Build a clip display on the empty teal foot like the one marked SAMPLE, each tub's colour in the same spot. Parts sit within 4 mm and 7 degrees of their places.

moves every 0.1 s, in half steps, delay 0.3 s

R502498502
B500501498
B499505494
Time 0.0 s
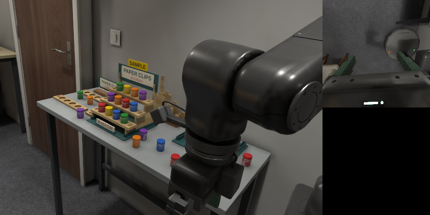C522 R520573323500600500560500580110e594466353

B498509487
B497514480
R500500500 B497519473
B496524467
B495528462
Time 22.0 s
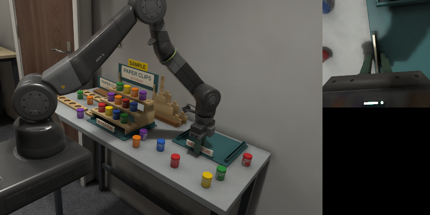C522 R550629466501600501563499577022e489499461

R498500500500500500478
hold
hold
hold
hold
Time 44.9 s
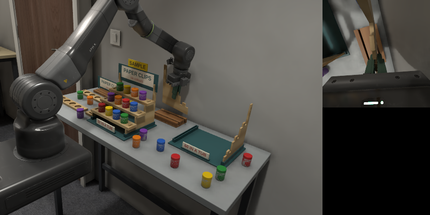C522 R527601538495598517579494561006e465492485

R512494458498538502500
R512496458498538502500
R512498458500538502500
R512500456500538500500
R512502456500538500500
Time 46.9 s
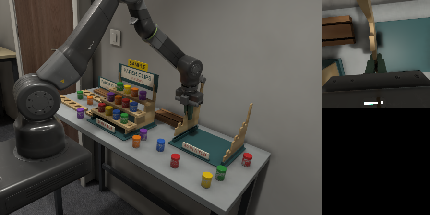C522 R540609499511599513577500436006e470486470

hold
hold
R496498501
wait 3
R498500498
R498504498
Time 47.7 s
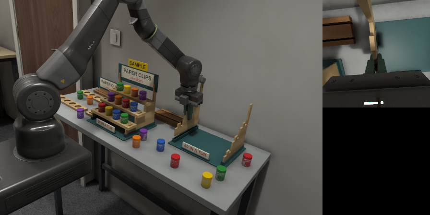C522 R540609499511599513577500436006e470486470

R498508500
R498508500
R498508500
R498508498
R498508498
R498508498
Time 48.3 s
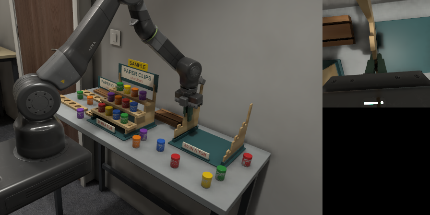C522 R540611499511599513577500436006e471487470

R498510500
R498510498
R496510499
R498508498
R498506498
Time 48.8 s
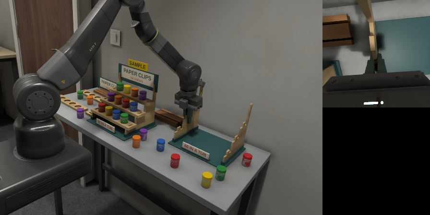C522 R540614499511599513577500436006e472488471

R498502498
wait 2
R496500499500500500510
R496498499500500500505
hold
R498498498
hold
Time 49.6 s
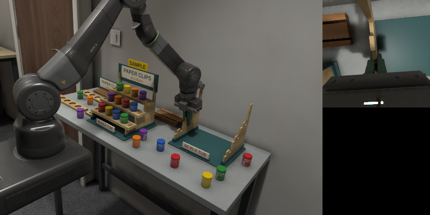C522 R540616499511599513577500436006e473490472

hold
hold
hold
hold
hold
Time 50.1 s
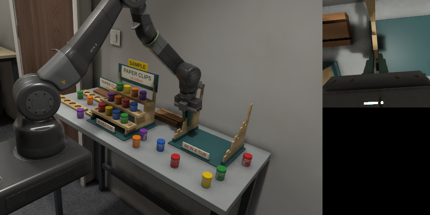C522 R540616499511599513577500436011e473490472

hold
hold
hold
R498498500500500500540
R498498500500500500540
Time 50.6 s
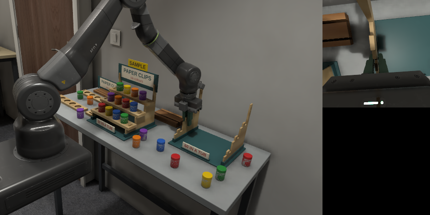C522 R540616499511599513577500436011e473490472

R498498498500500500540
R498498498500500500540
R498498498500500500540
R498498500500500500540
R498498500500500500524
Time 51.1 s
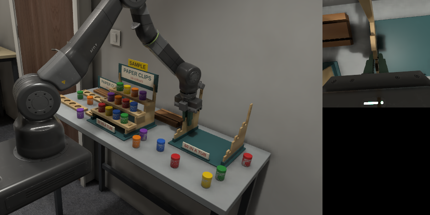C522 R540616499511599513577500436014e473490472

hold
hold
hold
R498490498
R498472498
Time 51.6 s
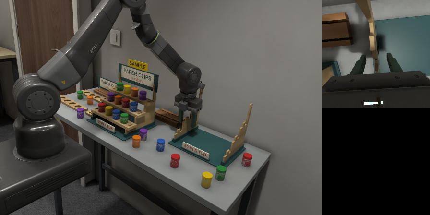C522 R540616499511599513577500436070e473490472

R498448500
R498422500
R490410500500496500500
R471412496500490500500
R447426496498484500500
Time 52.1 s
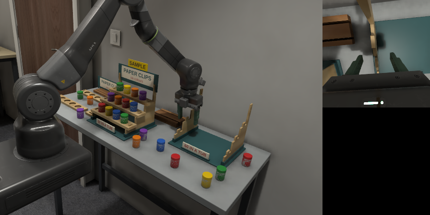C522 R540610499511599513577500436070e471487470

R419444496498478502500
R398460497498474502500
R389472498498472502500
R389480500496472503500
R389486504496474501500
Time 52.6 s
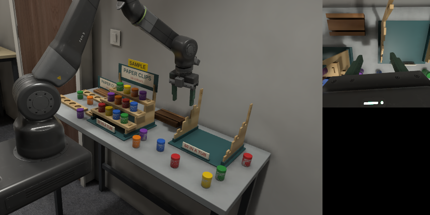C522 R529589498509599513584500446070e456475462

R388490509496474501500
R387492513496472503500
R387496517498472502500
R390498521498474502500
R390500524498474502500
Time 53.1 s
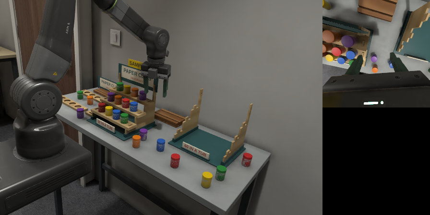C522 R499584499505599512595499469070e436466455

R391502530496472503500
R394502534496472501500
R394504538498472500500
R397508542498472502500
R400510547498474502500
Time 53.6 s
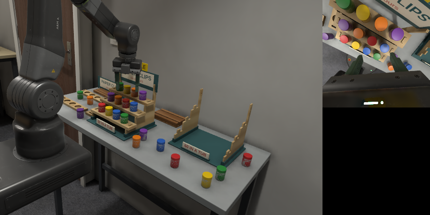C522 R470584505501599510600499494070e422463450

R401510553498474500500
R403512557498472500500
R406514561498472500500
R408518564498474500500
R411520568498474500500
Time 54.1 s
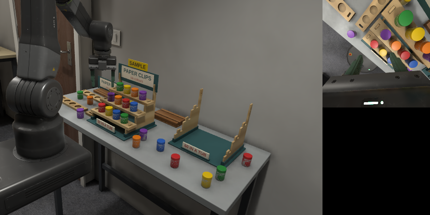C522 R442586517500600507598499520070e415463452

R415522569498472500500
R418524571498472500500
R420528573498474500500
R424532574498474500500
R428538575498472500500
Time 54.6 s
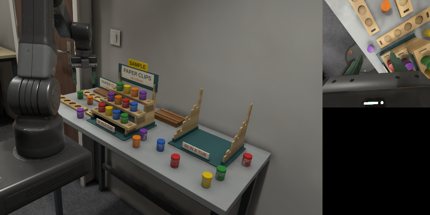C522 R415592536499600504588499547070e407468470

R434546575498472500500
R442556569498474498500
R454562557500476498500
R471564537500480500500
R487550518500486500500
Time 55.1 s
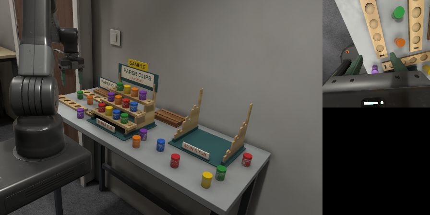C522 R396602556500600500574500568070e396481492

R497524505
hold
hold
hold
hold
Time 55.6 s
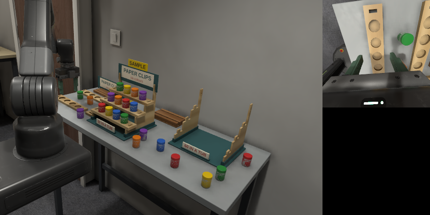C522 R390615564501600499564500577070e392488500

hold
R504498497
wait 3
R502520498
R502542498500500502500
R502552500
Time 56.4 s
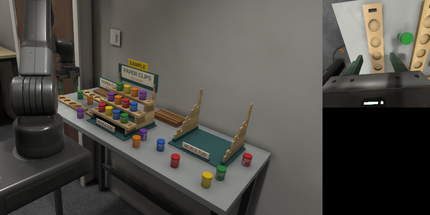C522 R390614564501600500564500576070e392488500

R502552500
R500548498
R500540498
R500524498
hold
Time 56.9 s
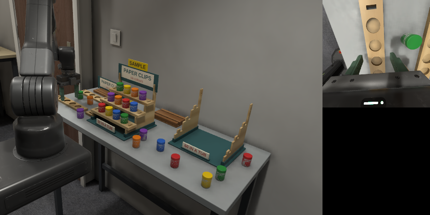C522 R391626564500600500564501576070e390495507

hold
hold
R502498498502500500468
hold
R500498498500500500500
R500498498
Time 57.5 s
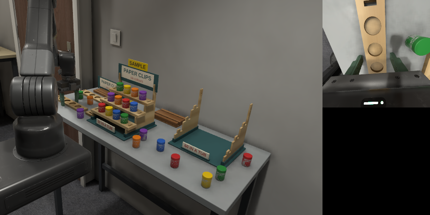C522 R391631564500600500564500576070e390497509

hold
hold
R501482496
R503450493
R511422482
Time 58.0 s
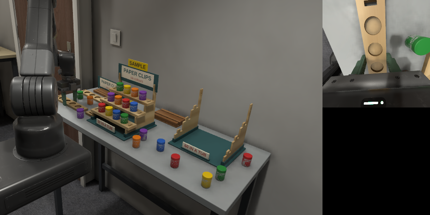C522 R391631564500600500564500576049e390497509

R525412462
R538416444
R547428432
R554442425
R559452422
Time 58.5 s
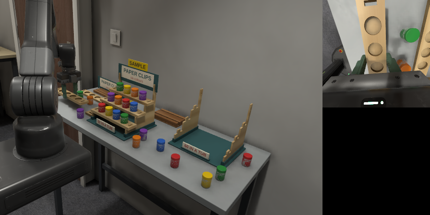C522 R394614558500600501564500576050e395483495

R565458420
R569462419
R571468421
R571474423
R576476424
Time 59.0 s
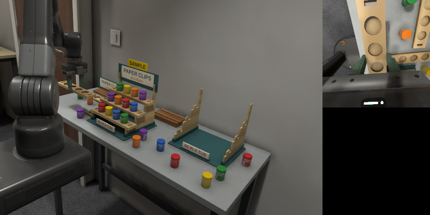C522 R408601540499600501564500576050e403473479

R580478425
R582482427500498498500
R582484429
R585486433
R590488436
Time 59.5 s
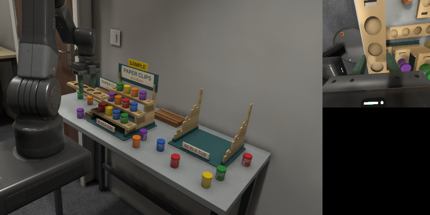C522 R430594517499600501564500577050e413464458

R592492438
R592494440
R595494443
R597496445
R600498449
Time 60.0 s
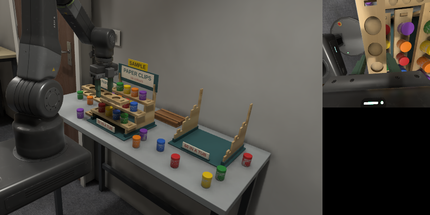C522 R451591501499600501564500577050e418463450

R600500453
R603502456
R605504458
R605506460
R606508464
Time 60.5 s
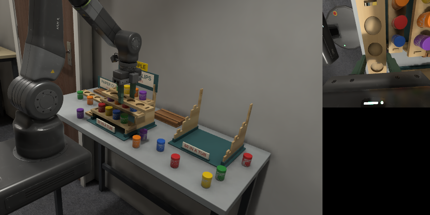C522 R477590486499600501564500577050e426463449

R606512468
R607514470
R605516472
R606520476
R604526478
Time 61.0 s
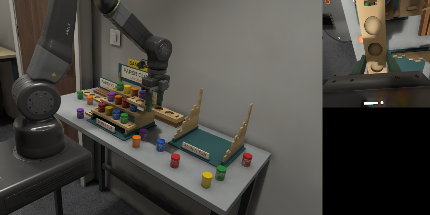C522 R505592476499600501564500577050e443468453

R602530481
R599538485
R593548488
R575556491500498498500
R547558493
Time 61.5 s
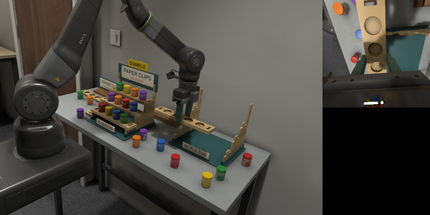C522 R533599470499600501564500577050e465478456

R522542497
R504518501
R498502502
hold
hold
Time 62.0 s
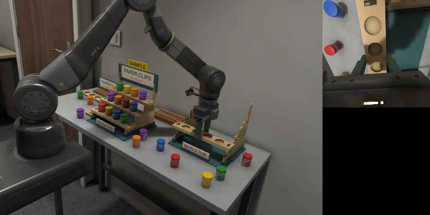C522 R550613467500600500563500578050e482491458

hold
hold
R494498501
hold
R494496501
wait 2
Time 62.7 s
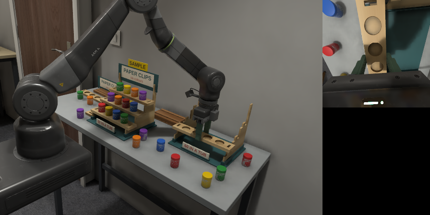C522 R550613467500600500563500578050e482492459

hold
R500500502
R503502504
R503504506
R503504504
R501506504500502502500
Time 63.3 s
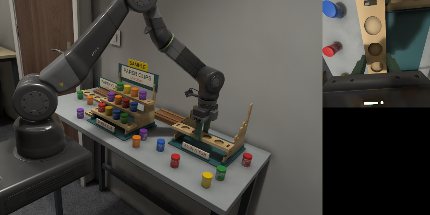C522 R550613468500600500563500578050e482492459

R500508502
R500508500
R498506500
R496508501
R498508500
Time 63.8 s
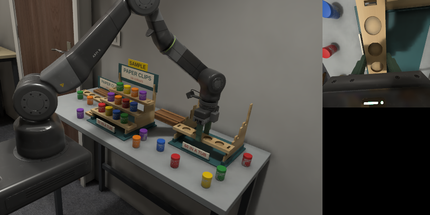C522 R551616469499600500564500577050e484494460

R498508498
R498508498
R496508499
R498508500
R498504500
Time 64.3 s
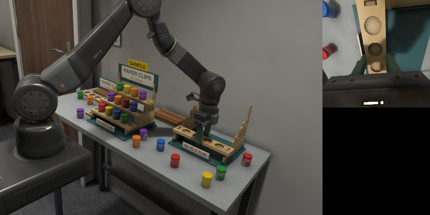C522 R551618469499600500564500577050e485495460

hold
hold
R498500500500500500513
hold
hold
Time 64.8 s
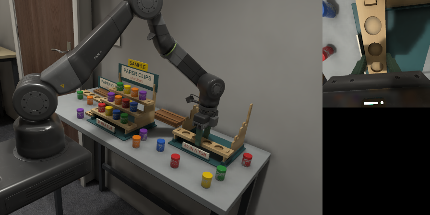C522 R551620469499600500564500577050e486496461

hold
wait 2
R496482499
R496452501
R495422507
R489406520
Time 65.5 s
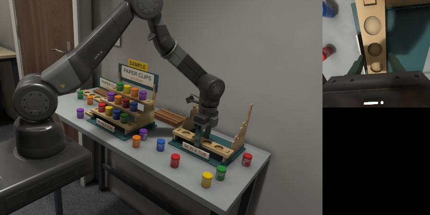C522 R551620469499600500564500577063e486496461

R481404537
R474414556
R466428572500500500500
R460442583
R454454588
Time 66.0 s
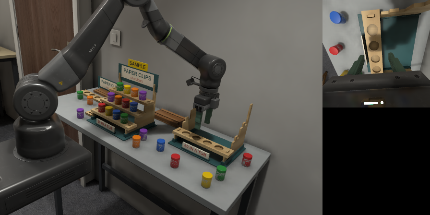C522 R550601473499600501564500577063e476487459

R451466590
R447474591
R443482591
R439486592500502500500
R439492590
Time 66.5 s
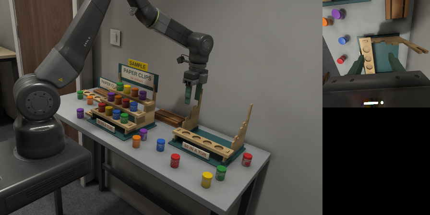C522 R539586495500600500564500577063e464481466

R436496588
R434500587
R430502583502500500500
R427504582
R425506578
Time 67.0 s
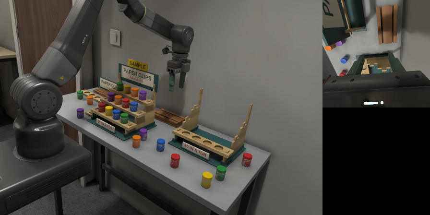C522 R523583520500600500564500576063e455480475

R424510576
R422512574
R420512571
R417514567
R417516565500502500500
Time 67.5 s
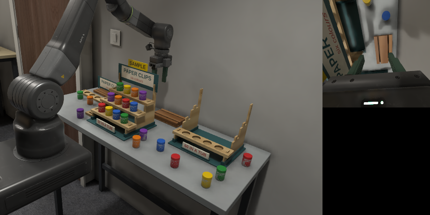C522 R504585543500600500564500576063e447482485

R414518563
R412520560
R411520556
R411522554
R409522552
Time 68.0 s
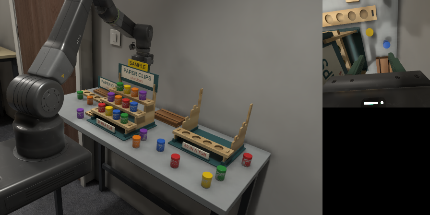C522 R479590563500600500565500576063e435486496

R408524548
R408526544
R405528542
R405530541
R406532536502502502500
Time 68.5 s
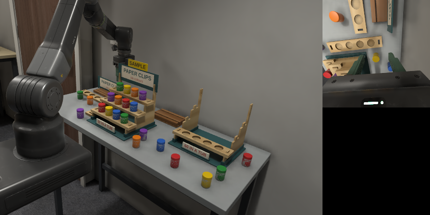C522 R457596577500600500565500576063e426490504

R406536534
R405540530
R417542525500500500500
R436542518
R461532510
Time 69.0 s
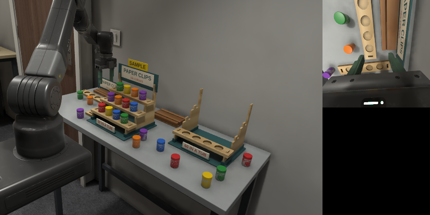C522 R428606589500600500566500575063e411498513

R482514505
hold
hold
hold
hold
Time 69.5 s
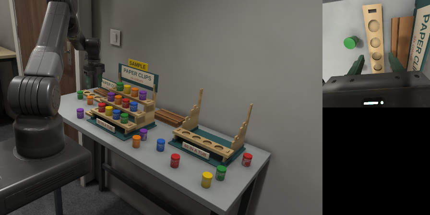C522 R416615593500600500566500575063e406503517

R503498495
R505498495
hold
hold
hold
R499518496
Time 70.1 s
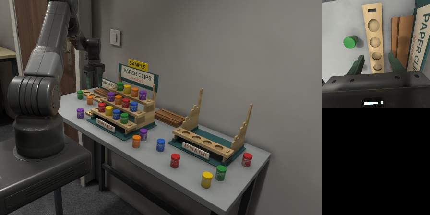C522 R417615593500600500566500575063e406503517

R499540496
R499550496
R500550498
R500546498
R500540498
R500522498
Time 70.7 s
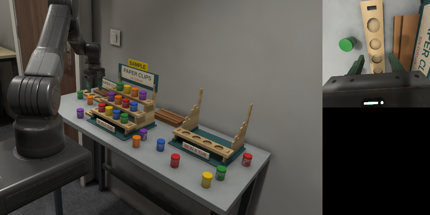C522 R417622593500600500566500575063e406507520

hold
hold
R500498498500500500475
hold
hold
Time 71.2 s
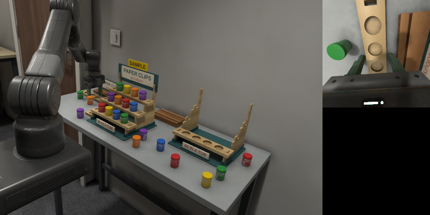C522 R417630593500600500566500575063e405511523

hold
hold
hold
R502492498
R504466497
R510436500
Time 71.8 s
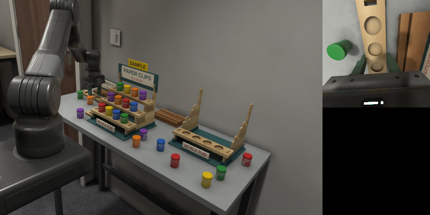C522 R416631593500600500566500575050e405512523

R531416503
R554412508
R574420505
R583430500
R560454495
